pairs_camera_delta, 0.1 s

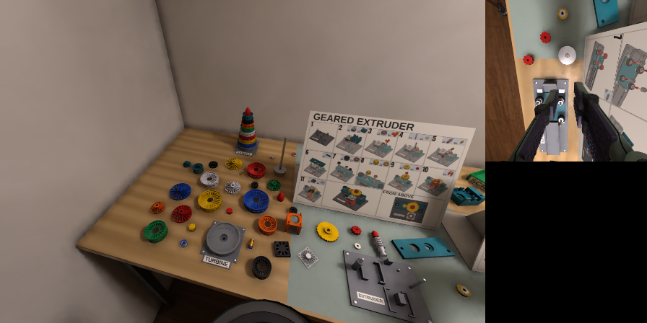R 668 222 333, 0 75 66, 24 -64 73, 25. Base. Camera 522, 0 -76 -65

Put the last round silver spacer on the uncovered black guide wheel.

position x=+0 y=+0 z=+0 | base forward=+8 left=+35 turn_left=+0.0
